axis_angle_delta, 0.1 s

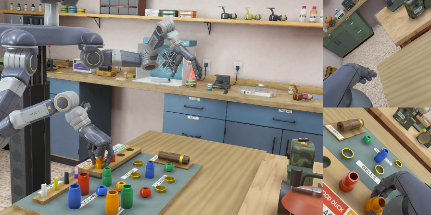R 490 -231 55, 0 2 -100, 96 26 1, 22, tips 15 27 124, 24 65 125, 5 64 125, -10 43 55, -22 42 50. L 560 275 316, -1 0 -100, -99 -17 1, 96, tips 15 12 123, 21 -106 124, 4 -106 125, -13 -107 122, -28 -104 102. Base. Camera 1200 -1142 511, -46 86 -22, 88 48 6

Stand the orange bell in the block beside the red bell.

right position: -0.1 0.0 -0.1; gripper: 0.8; thumb: 0.0 0.8 -0.2; index: -0.1 -0.5 -0.1; middle: 0.0 -0.5 -0.1; ring: 0.0 -0.1 0.0; little: 0.1 0.0 0.0
left position: 0.0 0.0 0.0
base: 0.0 0.0 0.0
